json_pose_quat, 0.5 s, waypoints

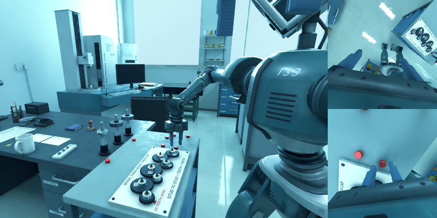R 277 -405 34, 0 1 -100, -99 -15 0, 36. L 341 239 492, 0 0 -100, 0 -100 0, 110. Base. Camera 462 427 445, -14 -96 -26, -99 14 0
{"right": {"position": [0.277, -0.405, 0.034], "rotation": [0.005, -0.757, 0.654, 0.002], "gripper": 0.036}, "left": {"position": [0.341, 0.239, 0.492], "rotation": [0.000, 1.000, 0.001, 0.000], "gripper": 0.110}, "base": [0.000, 0.000, 0.000]}

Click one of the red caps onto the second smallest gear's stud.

{"right": {"position": [0.277, -0.404, 0.017], "rotation": [0.005, -0.757, 0.653, 0.002]}, "left": {"position": [0.341, 0.240, 0.491]}}
